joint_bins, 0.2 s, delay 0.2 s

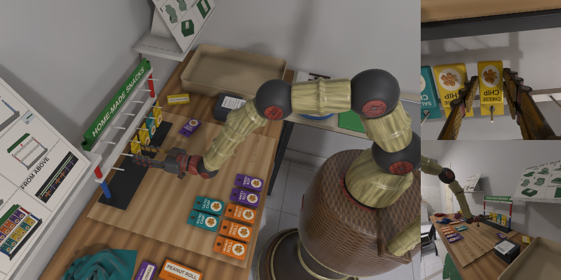R joints -2 38 60 62 3 -66 2, 846 18 892, 100 -2 -8, 2 100 5, 46. Torso joints 256. Base. Camera 401 652 1832, 16 -63 -76, -96 -28 2

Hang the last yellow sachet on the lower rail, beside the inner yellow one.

128 128 128 128 128 128 128 114 128 128 128 128
